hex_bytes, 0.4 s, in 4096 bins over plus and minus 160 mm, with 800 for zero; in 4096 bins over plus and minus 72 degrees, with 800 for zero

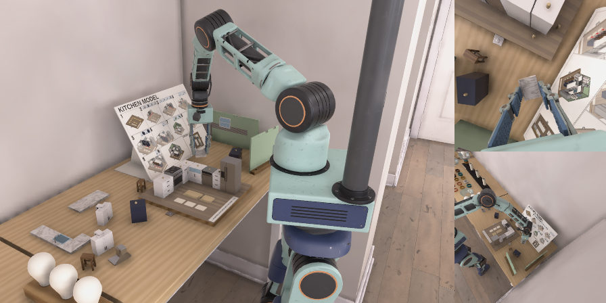R -102 599 1345, -1 100 1, -98 -1 -19, 41. Base. Camera 662, 1 41 91, 100 -1 0

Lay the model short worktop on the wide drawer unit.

9D59555807FE804499C51800800800
